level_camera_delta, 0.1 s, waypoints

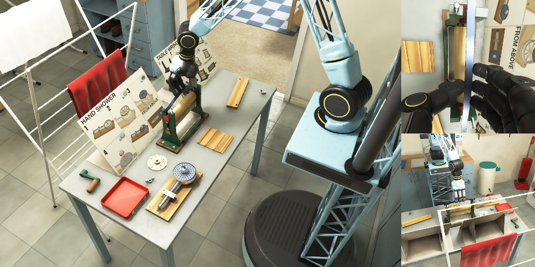R -82 907 1129, -13 99 8, -85 -15 50, 7, tips 0 -16 175, 30 14 178, 0 14 178, -30 14 178. Camera 1160, 0 73 69, 100 0 0

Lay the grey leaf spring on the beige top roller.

R500503500500500500493t500513494i500492497m500493497r500492497
